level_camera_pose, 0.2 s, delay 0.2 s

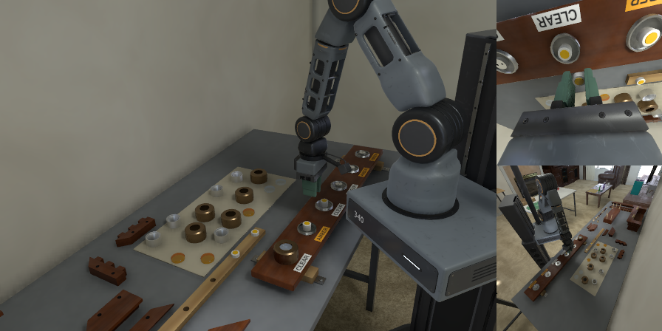R 143 575 977, -1 100 -1, -51 -1 -86, 19. Base. Camera 1474, -3 45 89, 100 6 0
R536644494499600499449499414019 B500500500

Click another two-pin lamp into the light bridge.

R555644515500600500449500414008
